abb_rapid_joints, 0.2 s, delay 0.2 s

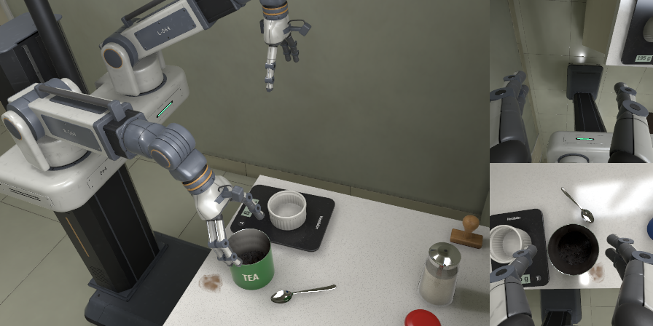R joints 10 96 25 8 -70 80, 597 -237 123, 46 5 -89, -1 -100 -6, 105, tips 0 -62 146, 12 60 147, -12 61 147. L joints 4 114 73 0 -113 86, 503 203 244, 1 0 -100, 0 -100 0, 126, tips 0 75 145, 12 -74 147, -12 -74 147. Torso joints 692. Camera 945 -734 827, -41 64 -65, 89 44 -13
T_ROB_R: MoveAbsJ [10.3,96.4,24.6,7.8,-70.2,80.0], vmax, fine, tool0;
T_ROB_R: g_MoveTo 105.3;
T_ROB_R: Set_thumb [0.0,-62.0,145.9];
T_ROB_R: Set_index [11.5,60.2,147.1];
T_ROB_R: Set_middle [-11.5,60.6,146.8];
T_ROB_L: MoveAbsJ [4.1,113.6,72.6,-0.1,-113.3,85.9], vmax, fine, tool0;
T_ROB_L: g_MoveTo 126.1;
T_ROB_L: Set_thumb [0.0,75.1,145.4];
T_ROB_L: Set_index [11.5,-74.1,146.5];
T_ROB_L: Set_middle [-11.5,-74.1,146.5];
Set_torso [691.9];

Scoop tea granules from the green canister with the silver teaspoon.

T_ROB_R: MoveAbsJ [8.7,98.2,84.8,5.0,-82.2,78.6], vmax, fine, tool0;
T_ROB_R: g_MoveTo 77.6;
T_ROB_R: Set_thumb [0.0,-48.8,145.0];
T_ROB_R: Set_index [11.5,43.4,146.1];
T_ROB_R: Set_middle [-11.5,43.2,144.8];
